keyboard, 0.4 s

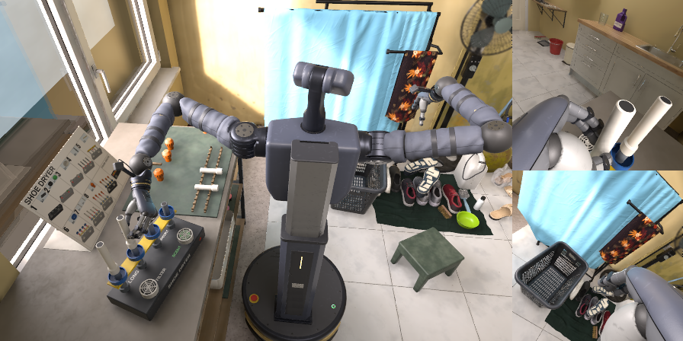R 670 852 1206, 0 100 0, 11 0 99, 96, tips 15 -12 123, 21 106 124, 4 106 125, -13 107 122, -28 104 102. L -403 870 629, -48 59 -65, -80 0 59, 16, tips 16 -31 124, 24 -62 125, 7 -62 125, -10 -43 56, -22 -42 51. Base. Camera 1113, -1 70 72, 100 1 0

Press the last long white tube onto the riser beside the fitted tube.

L> f5 x16 thumb 4 -28 -19 index -2 15 -8 middle -1 14 -8 little 0 0 1
